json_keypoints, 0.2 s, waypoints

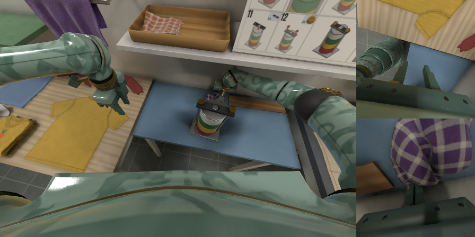R 621 -264 21, 37 -8 -93, 21 98 0, 2. L 386 205 212, 0 1 -100, 99 -16 0, 40. Base. Camera 128 -1 586, 48 0 -88, -1 -100 0
{"right": {"points": [577.3, -254.9, 132.5, 619.1, -274.9, 21.3, 623.8, -253.4, 21.4]}, "left": {"points": [386.3, 203.9, 332.1, 415.6, 199.6, 212.0, 356.4, 209.4, 212.2]}, "base": [0.0, 0.0, 0.000]}

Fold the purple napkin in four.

{"right": {"points": [571.8, -263.3, 140.5, 613.6, -282.6, 29.3, 618.0, -263.0, 29.4]}, "left": {"points": [385.9, 203.9, 332.1, 415.3, 199.6, 212.1, 356.1, 209.4, 212.2]}, "base": [0.0, 0.1, 0.000]}
